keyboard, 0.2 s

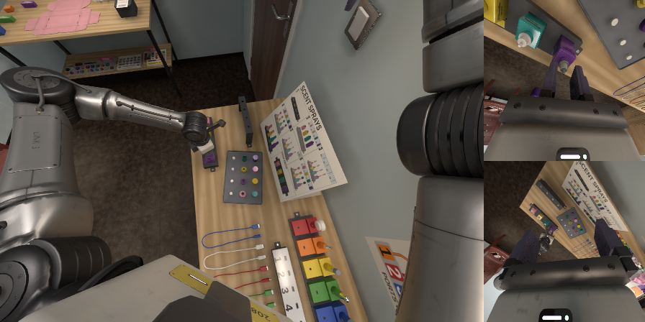R 154 157 402, 0 97 24, 91 10 -40, 94. L -149 613 287, 0 100 0, 54 0 -84, 25. Base. Head 24 69. Camera 748, 0 93 36, 100 0 0

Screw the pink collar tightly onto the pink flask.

L> d14 r24 s15 q1 z17
